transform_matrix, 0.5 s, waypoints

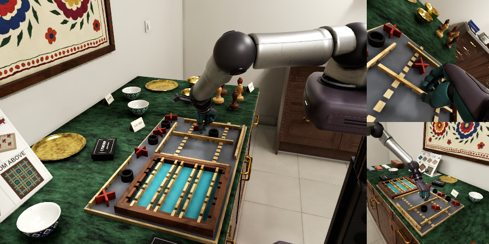R 513 -155 73, 0 -1 -100, 1 -100 1, 14, tips 15 32 125, 24 61 125, 6 61 125, -10 40 66, -22 39 59. Base. Camera 256 861 643, 28 -84 -46, -95 -32 -1
matrix: 1.000 0.015 0.003 0.513 0.015 -1.000 -0.005 -0.155 0.003 0.005 -1.000 0.073; gripper: 0.014; thumb: 0.015 0.032 0.125; index: 0.024 0.061 0.125; middle: 0.006 0.061 0.125; ring: -0.010 0.040 0.066; little: -0.022 0.039 0.059
base: 0.000 0.000 0.000

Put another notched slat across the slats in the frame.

matrix: 1.000 0.003 0.003 0.512 0.003 -1.000 0.000 -0.162 0.003 0.000 -1.000 0.036; middle: 0.006 0.062 0.126; little: -0.021 0.040 0.059
